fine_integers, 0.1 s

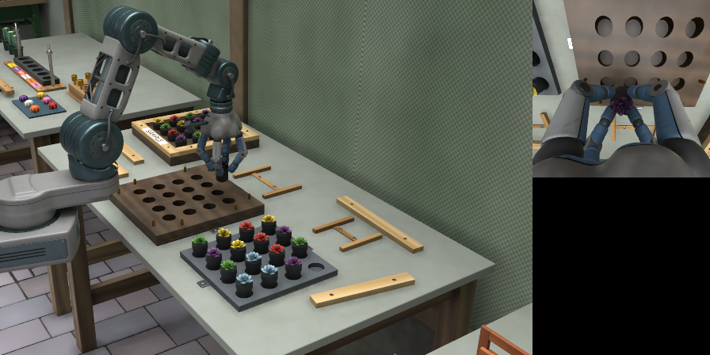R 573 143 115, 0 0 -100, 50 87 0, 33, tips 0 -27 157, 27 0 157, 0 26 157, -25 0 158. Base. Camera 88 -1547 894, 31 85 -42, 94 -34 1
57310,14318,11531,8135,30321,-15,3341,0,-2663,15716,2720,0,15744,0,2579,15684,-2487,0,15751,0,0,0

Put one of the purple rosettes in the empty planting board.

55943,19781,11507,8129,30339,20,1860,0,-2099,15505,1720,0,15343,0,1785,15342,-1477,0,15289,0,0,1
